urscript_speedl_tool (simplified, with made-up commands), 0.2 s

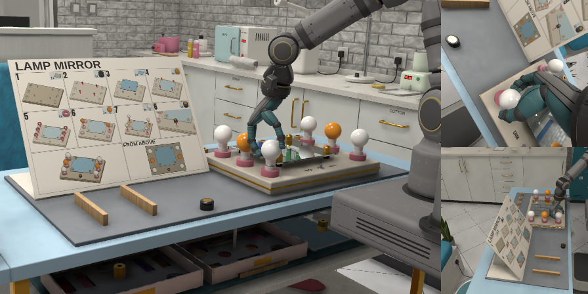R 121 291 1183, 35 90 -27, -71 44 55, 48, tips 13 9 105, 20 70 106, 5 70 105. Base. Camera 1234, 1 24 97, 100 -4 0

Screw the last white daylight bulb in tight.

speedl(in_tool([0.006, -0.001, -0.001, 0.04, -0.92, -1.84]), a=5)
rq_move(101)
set_thumb([0.000, 0.000, 0.000])
set_index([0.000, 0.000, 0.000])
set_middle([0.000, 0.000, 0.000])
set_base([0.000, 0.000, 0.00])
